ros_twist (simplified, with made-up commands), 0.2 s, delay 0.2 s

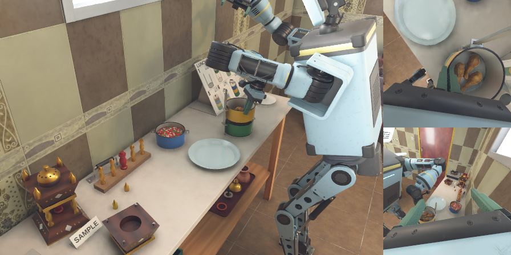R 530 -109 546, -21 94 -27, 87 31 40, 110. L 337 102 149, 22 20 -95, 70 -71 2, 3. Base. Camera -143 1324 846, 46 -72 -52, -84 -54 0

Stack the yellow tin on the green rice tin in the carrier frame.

right_twist: {linear: {x: 0.000, y: 0.000, z: 0.000}, angular: {x: 0.00, y: 0.00, z: 0.00}}
right_gripper: {position: 0.110}
left_twist: {linear: {x: 0.000, y: -0.001, z: -0.020}, angular: {x: 0.05, y: -0.03, z: 0.01}}
left_gripper: {position: 0.000}
cmd_vel: {linear: {x: 0.000, y: 0.000}, angular: {z: 0.00}}
